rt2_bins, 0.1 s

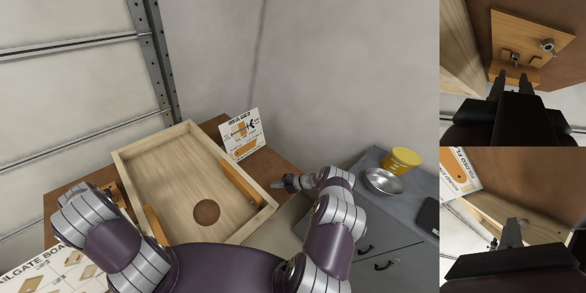R 524 -245 107, 19 74 -64, -53 -47 -71, 0. L 373 660 87, 38 40 -83, -73 69 -1, 32. Base. Camera 23 9 927, 68 6 -73, 9 -100 0

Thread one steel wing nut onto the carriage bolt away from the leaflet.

0 128 128 128 128 128 128 255 129 129 124 128 128 128 169 128 128 128
